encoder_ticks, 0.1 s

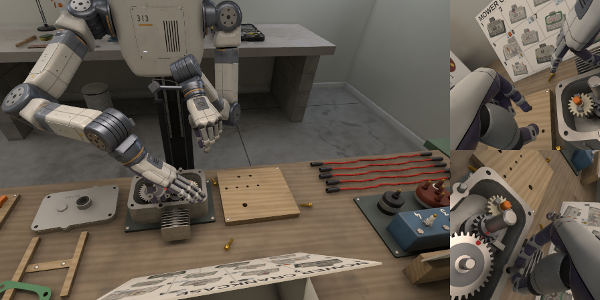R joints 58 24 -64 87 69 -69 -39, 572 -21 109, 18 -13 -97, 5 99 -12, 57, tips 15 30 125, 21 51 123, 4 153 102, -17 145 97, -38 123 85. L joints 14 1 -35 132 -31 -110 36, 455 103 177, 18 6 -98, -93 -32 -19, 9, tips 15 -30 124, 15 -64 125, 6 -44 74, -10 -40 66, -21 -39 59. Torso joints 784. Base. Camera 991 64 604, -76 14 -63, 16 99 3
2709,2318,1325,3035,2838,1263,1605,57,15,30,125,21,51,123,4,153,102,-17,145,97,-38,123,85,2206,2064,1644,3555,1697,801,2460,9,15,-30,124,15,-64,125,6,-44,74,-10,-40,66,-21,-39,59,784,0,0,2048

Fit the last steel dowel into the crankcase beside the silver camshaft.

2720,2311,1304,3033,2818,1256,1626,42,15,33,124,20,47,121,4,153,102,-17,145,98,-38,122,85,2205,2064,1643,3554,1696,802,2460,9,15,-29,124,15,-64,125,6,-44,75,-10,-40,66,-21,-39,59,784,0,0,2048
